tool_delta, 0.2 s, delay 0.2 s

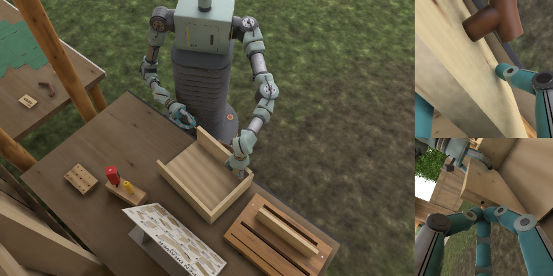R -53 1262 843, 70 9 -71, -7 100 6, 1, tips 0 -9 146, 7 4 146, -7 4 146. L 169 1297 608, 0 100 0, 71 0 70, 36, tips 0 25 147, 23 -13 147, -24 -14 147. Base. Camera 2141, 2 86 52, 100 -2 0

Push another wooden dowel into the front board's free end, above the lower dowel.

R500500500500500500499t500508495i490495495m509495495 L500500530500500500464t500475487i471517481m528516483
